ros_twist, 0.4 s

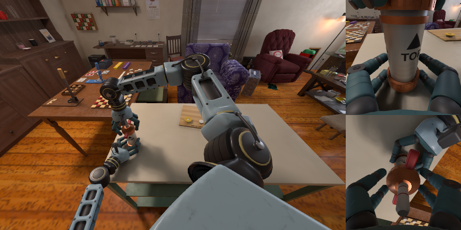R 508 -240 134, 0 0 -100, 49 87 0, 60, tips 19 -38 130, 19 38 131, -19 38 131, -19 -38 131. L 507 -238 33, 31 -93 -17, -95 -31 0, 53, tips 19 35 131, 19 -34 131, -19 -36 131, -19 36 131. Base. Head -53 42. Camera 104 -69 572, 44 -59 -68, -80 -60 0

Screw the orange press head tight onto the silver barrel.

right_twist: {linear: {x: -0.001, y: 0.001, z: 0.107}, angular: {x: 0.00, y: 0.00, z: 0.00}}
right_gripper: {position: 0.080}
right_thumb: {thumb_x: 0.000, thumb_y: -0.024, thumb_z: 0.000}
right_index: {index_x: 0.000, index_y: 0.022, index_z: 0.000}
right_middle: {middle_x: 0.000, middle_y: 0.025, middle_z: 0.000}
right_ring: {ring_x: 0.000, ring_y: -0.023, ring_z: 0.000}
left_twist: {linear: {x: 0.000, y: 0.000, z: 0.000}, angular: {x: 0.00, y: 0.00, z: 0.00}}
left_gripper: {position: 0.087}
left_thumb: {thumb_x: 0.000, thumb_y: 0.039, thumb_z: 0.000}
left_index: {index_x: 0.000, index_y: -0.041, index_z: 0.000}
left_middle: {middle_x: 0.000, middle_y: -0.054, middle_z: 0.030}
left_ring: {ring_x: 0.000, ring_y: 0.053, ring_z: 0.028}
cmd_vel: {linear: {x: 0.000, y: 0.000}, angular: {z: 0.000}}
head: {pan: 0.00, tilt: 0.00}
